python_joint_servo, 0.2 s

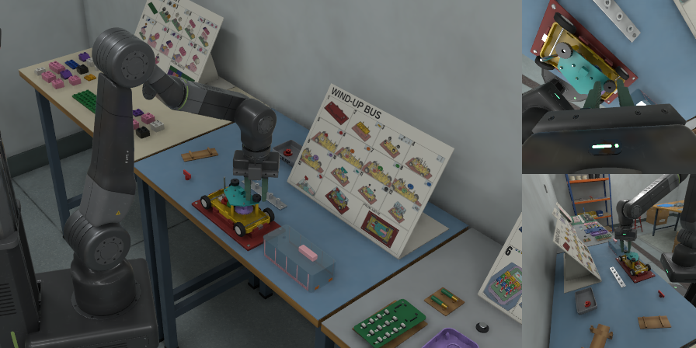R joints -24 22 96 0 61 132, 459 110 894, 0 0 -100, 95 -31 0, 29. Torso joints 337. Base. Camera 129 -1336 1980, 19 80 -57, 97 -23 0
arm.servo_j([-0.424, 0.388, 1.684, 0.006, 1.068, 2.310])
arm.gripper.move(0.029)
torso.move(0.337)
base.move(0.000, 0.000, 0.000)

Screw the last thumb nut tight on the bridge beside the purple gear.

arm.servo_j([-0.423, 0.387, 1.679, 0.005, 1.076, 1.873])
